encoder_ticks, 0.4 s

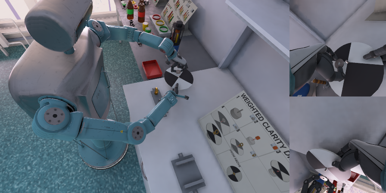R joints 62 -3 -74 56 77 -34 149, 556 200 51, 30 95 1, 0 1 -100, 0, tips 16 35 123, 21 49 124, 6 49 123. L joints 50 50 -45 104 37 -74 54, 563 291 87, 5 -9 -99, -98 -20 -3, 17, tips 16 -24 107, 17 -67 108, 6 -45 63. Torso joints 326. Base. Camera 346 -426 825, 1 56 -83, 100 7 5
2752,2015,1204,2684,2919,1661,3748,0,16,35,123,21,49,124,6,49,123,2622,2615,1537,3233,2466,1204,2665,17,16,-24,107,17,-67,108,6,-45,63,326,0,0,2048

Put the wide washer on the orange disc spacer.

2752,2014,1204,2683,2919,1661,3748,0,21,66,109,18,24,109,5,41,118,2620,2615,1538,3226,2457,1214,2665,2,16,-29,105,18,-59,105,6,-45,62,326,0,0,2048
